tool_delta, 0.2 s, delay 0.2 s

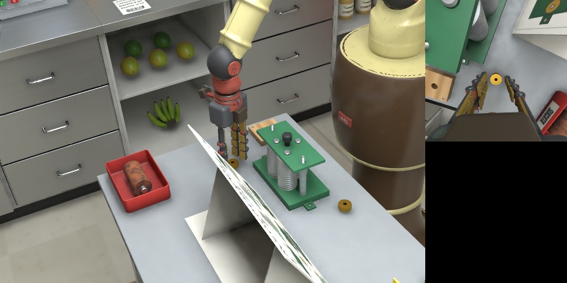R -31 929 1163, 0 100 0, -66 -1 -75, 44. Base. Camera 968, -5 60 80, 100 9 0

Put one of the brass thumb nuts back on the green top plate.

R500500517500500500476
